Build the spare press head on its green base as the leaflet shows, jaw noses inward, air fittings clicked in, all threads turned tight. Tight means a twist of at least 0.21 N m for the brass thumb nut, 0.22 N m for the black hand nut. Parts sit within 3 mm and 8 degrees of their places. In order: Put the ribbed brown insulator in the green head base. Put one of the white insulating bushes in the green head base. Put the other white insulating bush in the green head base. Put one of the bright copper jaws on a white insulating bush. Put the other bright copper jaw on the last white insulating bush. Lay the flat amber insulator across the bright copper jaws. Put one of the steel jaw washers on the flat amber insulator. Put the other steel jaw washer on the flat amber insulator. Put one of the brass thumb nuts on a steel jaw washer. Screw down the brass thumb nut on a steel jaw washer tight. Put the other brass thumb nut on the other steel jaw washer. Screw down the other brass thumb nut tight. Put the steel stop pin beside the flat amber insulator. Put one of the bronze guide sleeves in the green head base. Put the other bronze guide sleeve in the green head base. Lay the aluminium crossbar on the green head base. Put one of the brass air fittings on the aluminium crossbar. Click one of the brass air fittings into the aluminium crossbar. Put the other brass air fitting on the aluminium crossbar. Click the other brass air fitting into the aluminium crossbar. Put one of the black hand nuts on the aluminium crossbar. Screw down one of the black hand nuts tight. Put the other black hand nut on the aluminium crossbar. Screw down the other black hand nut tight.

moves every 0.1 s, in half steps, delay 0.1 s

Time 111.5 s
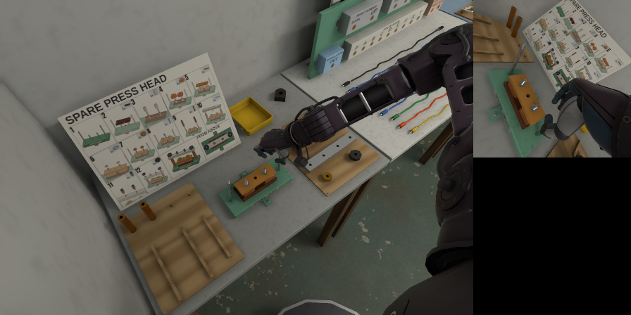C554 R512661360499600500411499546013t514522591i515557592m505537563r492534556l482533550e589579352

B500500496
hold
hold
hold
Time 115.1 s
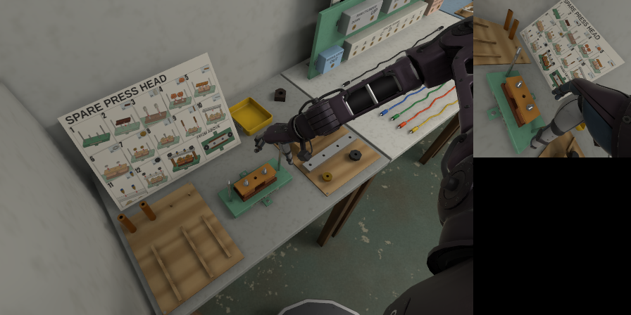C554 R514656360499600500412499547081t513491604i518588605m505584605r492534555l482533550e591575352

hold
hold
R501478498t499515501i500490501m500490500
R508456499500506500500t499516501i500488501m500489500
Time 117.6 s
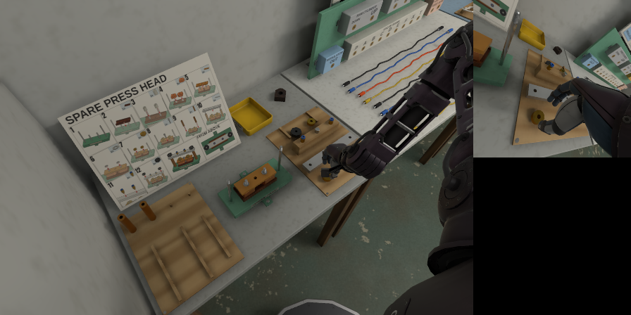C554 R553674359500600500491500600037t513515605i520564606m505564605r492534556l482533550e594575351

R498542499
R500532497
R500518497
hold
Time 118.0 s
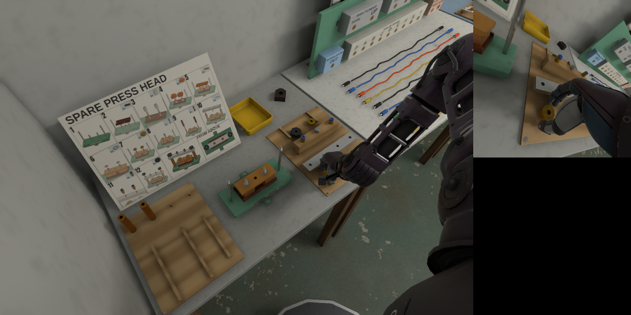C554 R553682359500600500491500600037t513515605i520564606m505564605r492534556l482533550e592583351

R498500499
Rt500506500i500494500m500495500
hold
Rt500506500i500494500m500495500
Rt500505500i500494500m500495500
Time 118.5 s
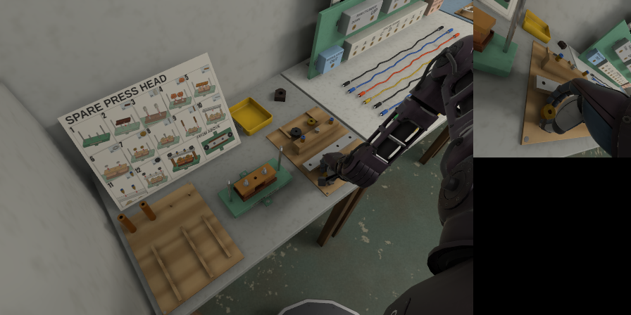C554 R553682359500600500491500600029t513518605i520560606m505560605r492534556l482533550e592584350

Rt500505500i500494500m500495500
Rt499500500i500494500m500495500
Rt500505498i500498499m500499499r500500499
Rt501511497i499496498m500497498r500500498l501500499
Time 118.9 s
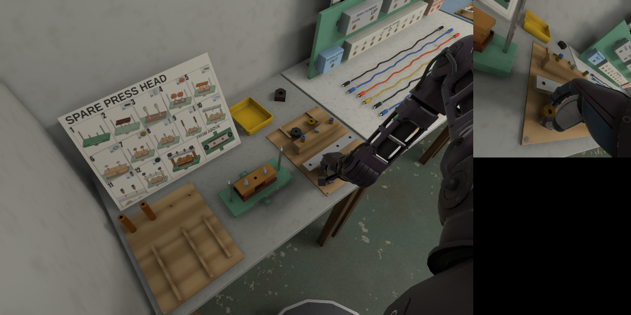C554 R553682359500600500491500600022t513521605i520554606m505556606r492534556l482533550e592584350

Rt502518495i499495498m500495498r500500497l501500498
Ri499493498m500494498
Rt501515496i499492498m500493498r500500498l501500498
Rm500492497r500500498l500500498
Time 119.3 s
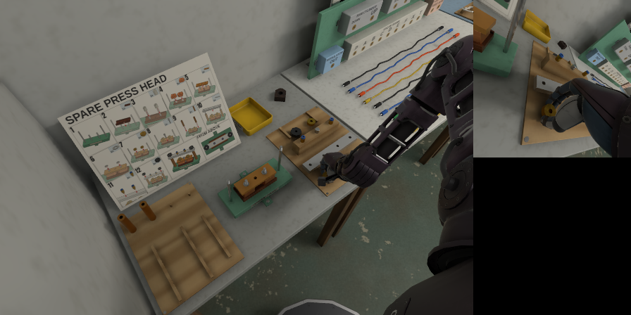C554 R553682359500600500491500600020t513523604i520555605m505557605r492534553l483533548e592584350

Rr500500498
Rr500500498l500500498
hold
Rr500500498l500501498
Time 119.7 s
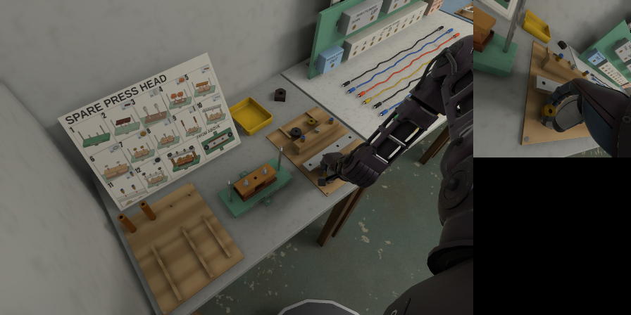C554 R553682359500600500491500600020t513523604i520554605m506556605r492534551l482533546e592584350

R497488497
R496466499r500500498
R483438499501494498500
R466414498501488498500
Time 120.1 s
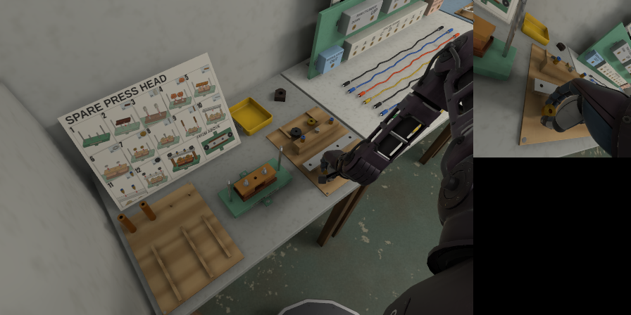C554 R553678359500600500490500600020t513523604i520554605m506556605r492534549l482534544e593582351

R443404497500482500500r499501499l500501499
R421406495500476500500
R407416493500470500500
R399426494500466500500
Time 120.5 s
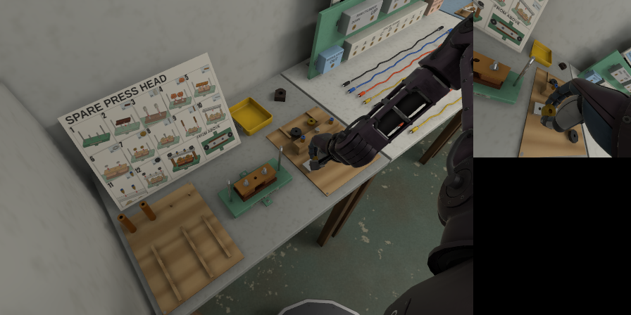C554 R540659358500600500476500597020t513523604i520554605m506556605r491535548l482535543e593570351

R393438494500466500500r500501499
R393452494499466502500
R403480495499468502500
R416514495500472500500
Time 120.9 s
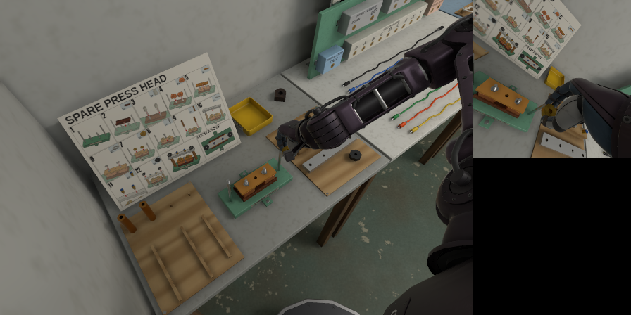C554 R519648358500600500454500589020t513523604i520554605m506556605r491535547l482535543e591574352

R439544496502480501500
R461560497502488501500
R483564496502494501500
R494554495500496500500
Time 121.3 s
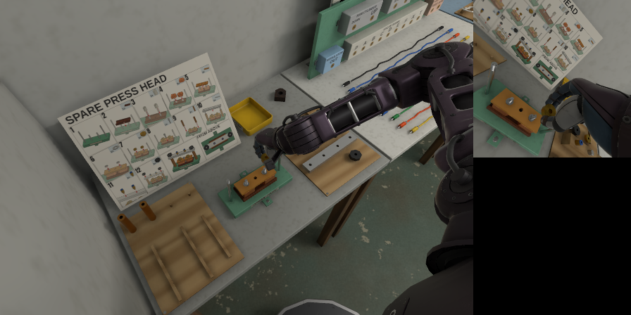C554 R508657357500600500443500582020t513523604i520554605m506556605r491535547l482535543e584588353

R500538497
hold
R500504497
hold
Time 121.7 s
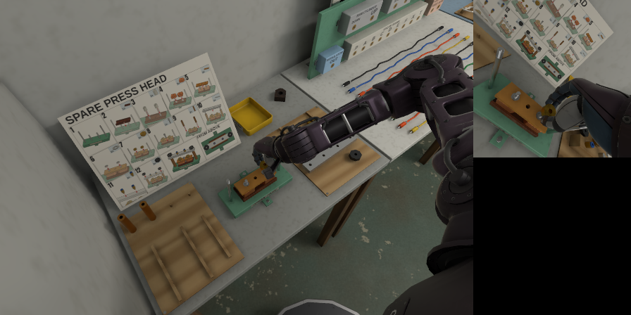C554 R507663357500600500442500581020t513523604i520554605m506556605r491535547l482535543e583593352

R500500497
hold
R500500500502500501500
hold
R500502497
R500506497
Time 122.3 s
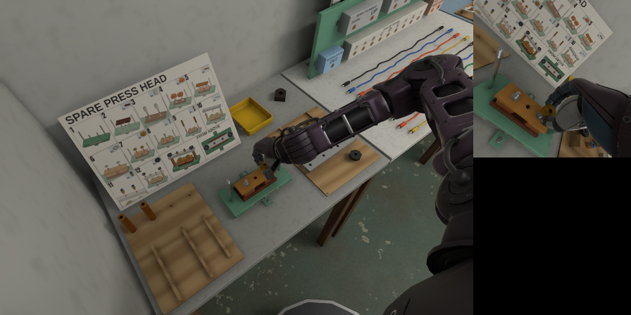C554 R507663357500600500442499581020t513523604i520554605m506556605r491535547l482535543e583593352

R500510497
R498510499
R498508499
R498508499
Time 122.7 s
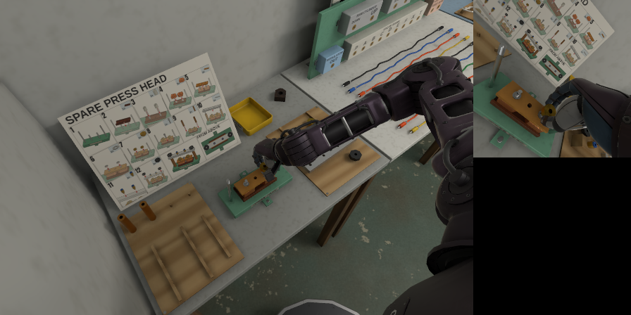C554 R507665357500600500442499581020t513523604i520554605m506556605r491535547l482535543e582594351

R500508497
R500508497
R500508497
R498508499
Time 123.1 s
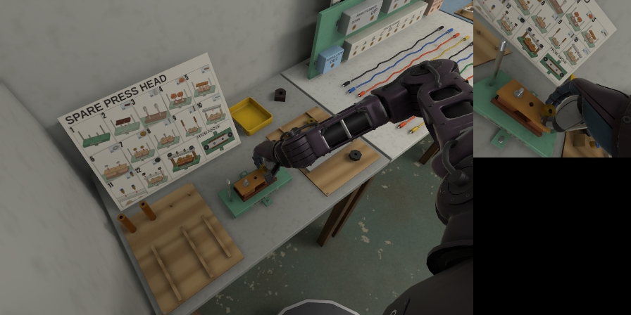C554 R507667357500600500442499581020t513523604i520554605m506556605r491535547l482535543e582595351

hold
R500502497
hold
hold
R498500499
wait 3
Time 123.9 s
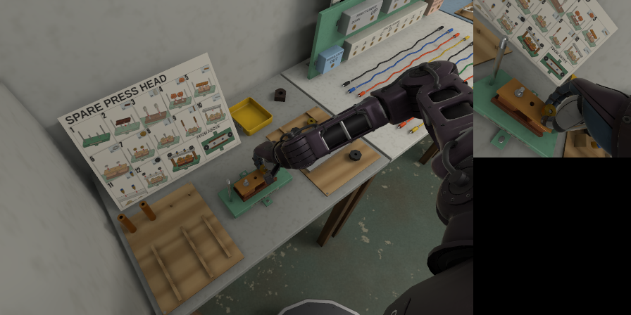C554 R507668357500600501442499581020t513523604i520554605m506556605r492536547l482535543e582596351

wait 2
Rt502514496r500501500
hold
Rt502510497i499495498m499495498
Rt500503500i500498500m500498500r500499500
Rt500499500i500501500m500501500
Rt500497500i500504500m501504500
Rt500495500i500507500m500506500
Rt500492500i500510500m500509500r500498502l500498502
Rt500494500i500507500m500505500r500499505l500498504
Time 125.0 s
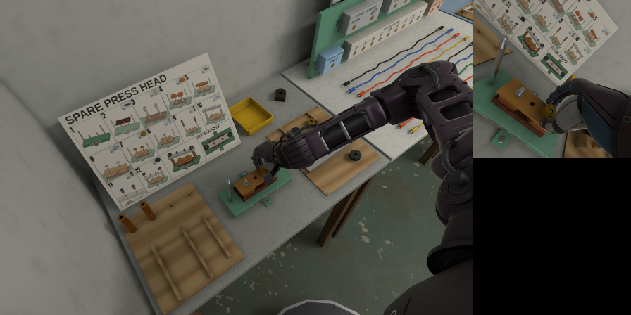C554 R507668357500600500442499581029t513518605i520560606m506561605r492535547l482535543e582596351

Rt500497500m500502500
Rr500500503
Rr500500502l501500501
R497498500l501500501
R492500506r500500502l500500501
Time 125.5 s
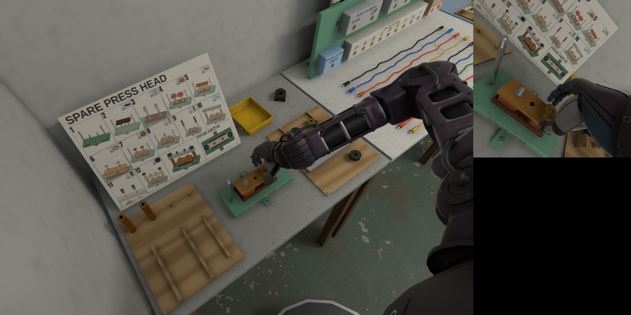C554 R507668357500600500442499581038t513514605i520565605m506565605r492534552l482533547e582596351

R484502513498500499500l500500501
R480502512r500500502l500500501
R475502508l500500501
R475500508l500500502
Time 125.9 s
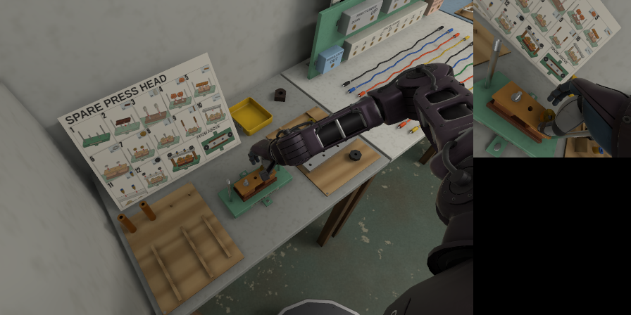C554 R505668359500600500442501581042t512510605i520565605m506565605r492534554l482533548e580597351

R476500514t501507500
R482500519t501510499
R490500525t499512499
R502500525t497512499
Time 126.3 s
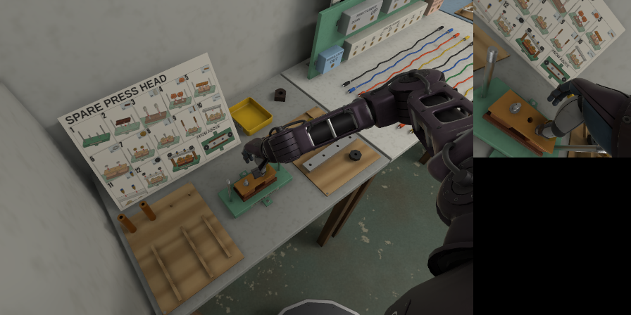C554 R501668361500600499442501581045t515507605i520565605m506565605r492534555l482533550e577600351

R512500523t495509499
R521500515t493505499
R526500506t493501500
R527500496t494497500
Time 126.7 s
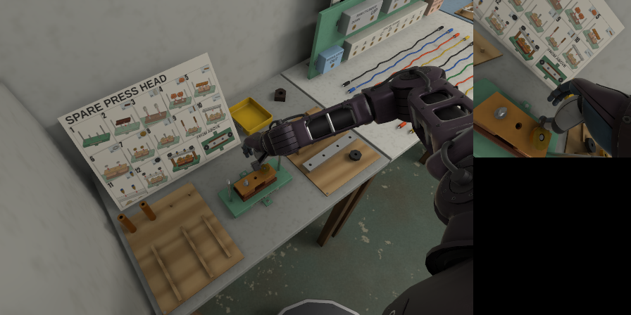C554 R502668366500600500442500581031t516522603i520565605m506565605r492534555l482533550e578598351

R523500488t495493501
R518502478t497491501
R510502472t499488502
R500500469t502487502
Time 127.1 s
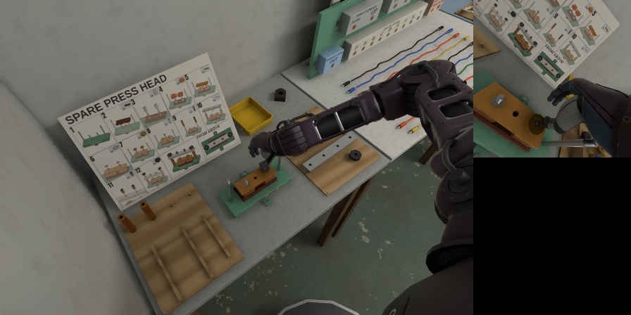C554 R506668365500600500442500581028t508524603i520565605m506565605r492534555l482533550e581595351

R490500471t505487502
R479500478t508490501
R473500485t511495501
R473500498t511501500
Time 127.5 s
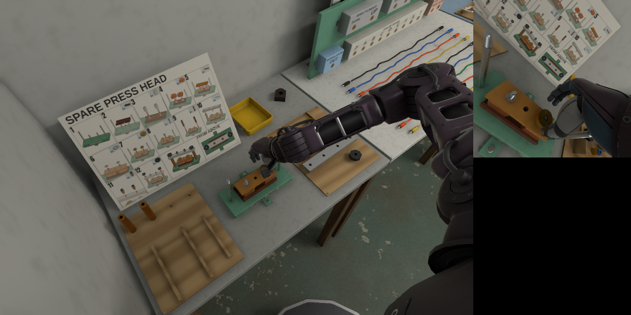C554 R505668361500600500442500581045t505508604i520565605m506565605r492534555l482533550e581597351

R477500509t509506500
R483500517t504508500
R492498522t501508500
R503498521t498507500
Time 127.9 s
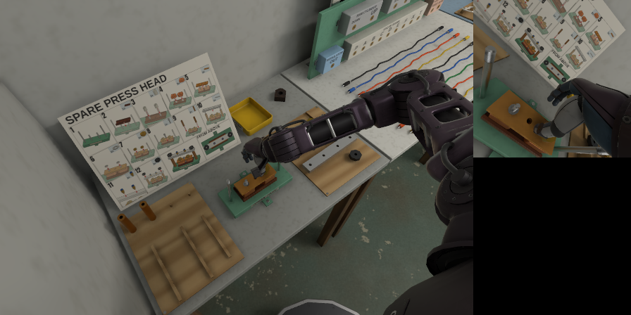C554 R501669362500600500442500581044t518508604i520565605m506565605r492534555l482533550e578600350

R512498520t496507500
R518500515t494506500
R525500508t492503500
R527502496t491499500
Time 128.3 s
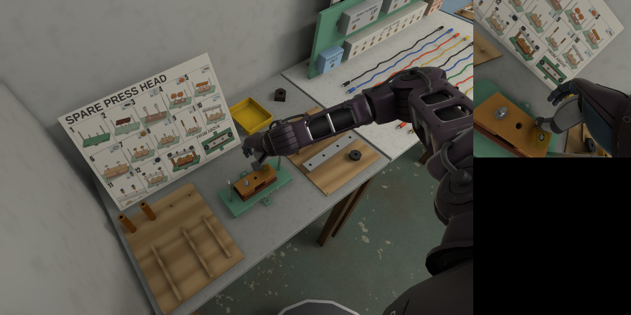C554 R502668366500600500442500582035t521518604i520565605m506565605r492534555l482533550e579598351

R527502486t490495500
R522502477t491491500
R511502471t494488501
R500502469t499486501
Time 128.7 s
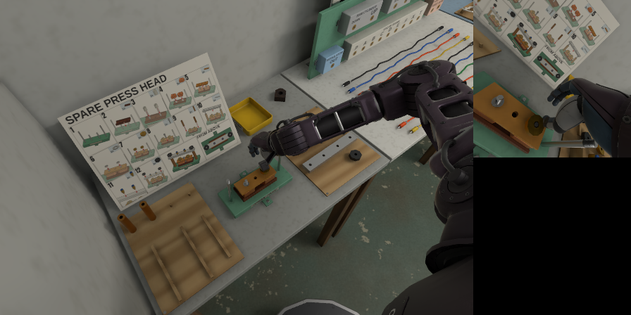C554 R506668365500600500442500582028t509524603i520565605m506565605r492534555l482533550e582596351

R490502471t503487501
R481502476t507490501
R474500484t510495501
R474500497t511500501
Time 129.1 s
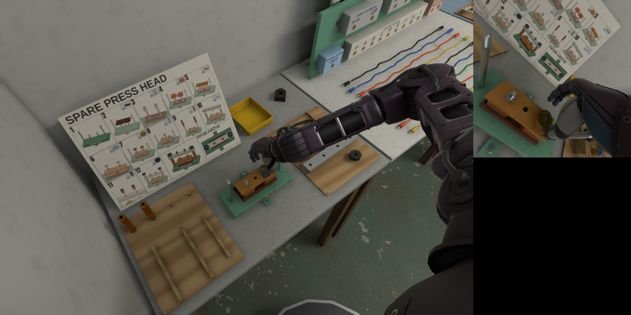C554 R505668361500600500442500581044t504508603i520565605m506565605r492534555l482533550e581598351

R475500508t510505501
R482500516t507509501
R489498522t504512501
R502500523t500513500
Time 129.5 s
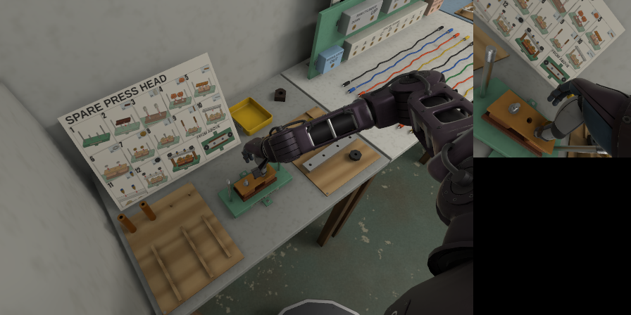C554 R501668362500600500442500581049t516504604i520565605m506565605r492534555l482533550e578600350

R511500522t497512500
R518500515t495509499
R525500508t493504499
R527500496t492500500
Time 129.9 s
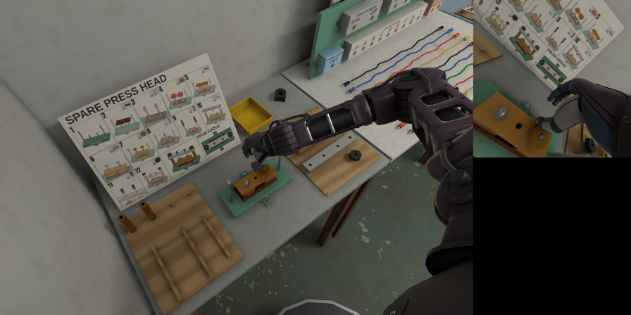C554 R502668366500600500442500581034t520519604i520565605m506565605r492534555l482533550e579598351

R524500486t491496500
R519502477t492492501
R513502472t495489501
R501502470t498486502
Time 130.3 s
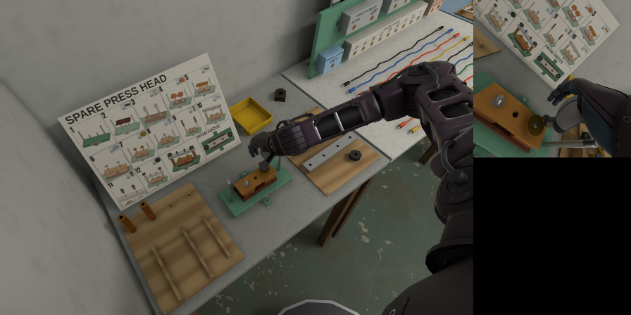C554 R506668365500600500442500582027t510526603i520565605m506565605r492534555l482533550e582596351

R490502471t502484502
R480502473t506486502
R474500481t511490501
R473500495t513497501e482510500
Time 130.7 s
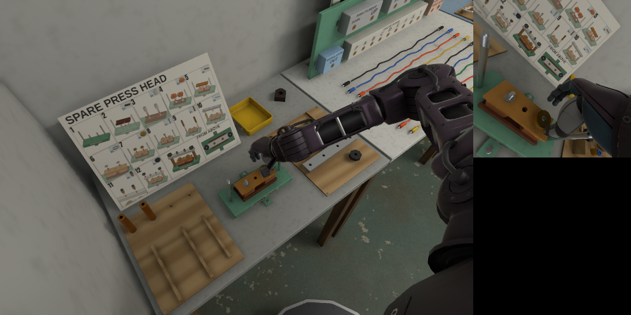C554 R505668361500600500442500581043t502509604i520565605m506565605r492534555l482533550e581598350

R475500508t512504501
R482500516t508508501
R492500522t504510500
R502498523t500510500
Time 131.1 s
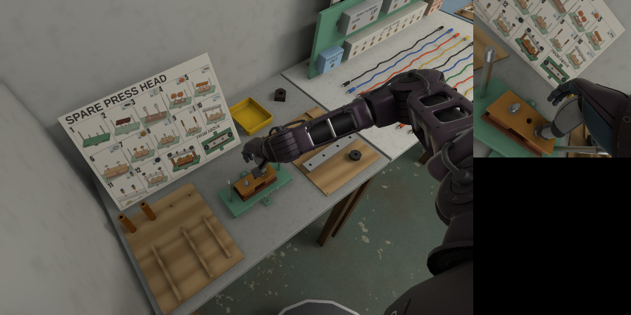C554 R501669362500600500442500581047t517505605i520565605m506565605r492534555l482533550e577600350

R512498520t497509499
R520500514
R526500506t494503500
R527500496t492499500
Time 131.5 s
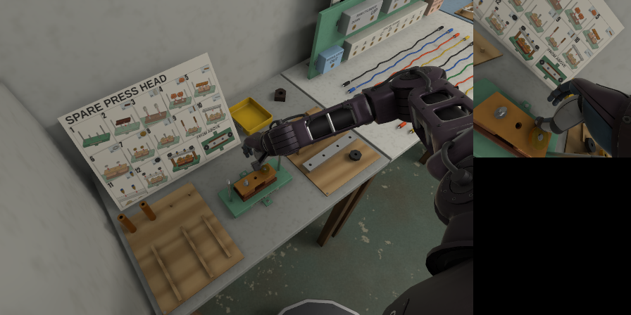C554 R502668366500600500442500581035t521518604i520565605m506565605r492534555l482533550e578598351

R524502486t490495501
R519502477t489492501
R513502469t492488502
R507502464t496484502
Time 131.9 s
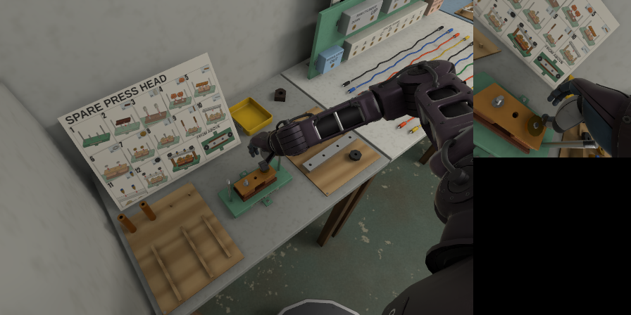C554 R506668365500600500442500582027t512526602i520565605m506565605r492534555l482533550e581595351

R501504462t501483502
R501504464t505485501
R502504476t508492501
R505502488t505502500
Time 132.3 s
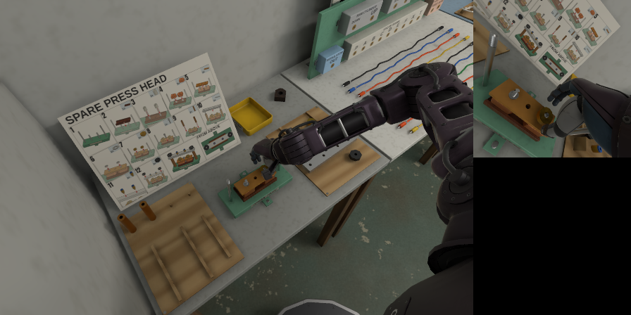C554 R507668359500600500442500581043t507510604i520565605m506565605r492534555l482533550e582597351

R504502495t503506500
hold
Rt501504500
hold
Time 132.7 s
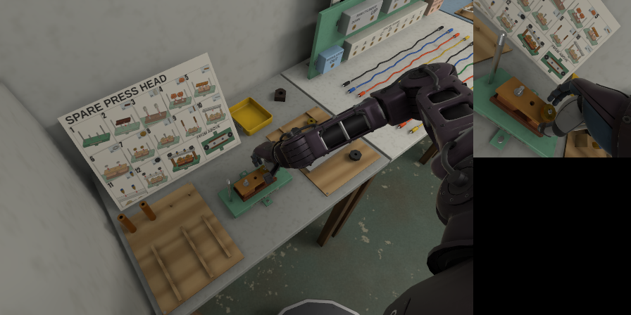C554 R507669358500600500442500581040t512513604i520565605m506565605r492534555l482533550e582597350

R494498501
R486496507
R481496510
R476496506
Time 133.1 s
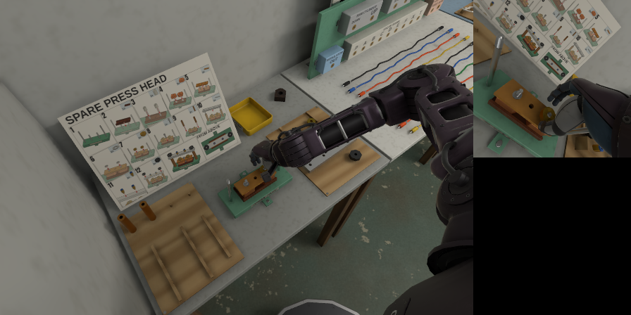C554 R506669359500600500442500581039t512513605i520565605m506565605r492534555l482533550e581597351

R474496507502500501500
R475498511t501505500
R480500517t501508500
R486500523t499509499
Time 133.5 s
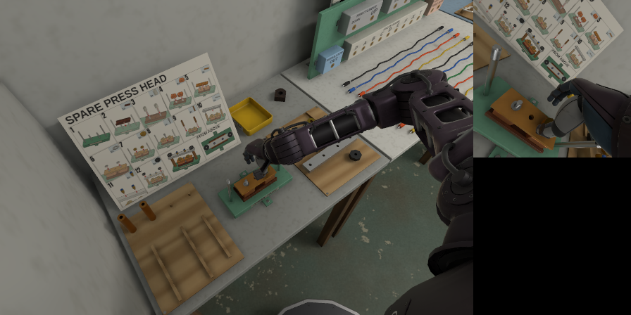C554 R501668360500600500442500581045t514508605i520565605m506565605r492534555l482533550e579600350

R497500526t498510499
R508500525t496509499
R517500520t494506499
R524500509t494502500
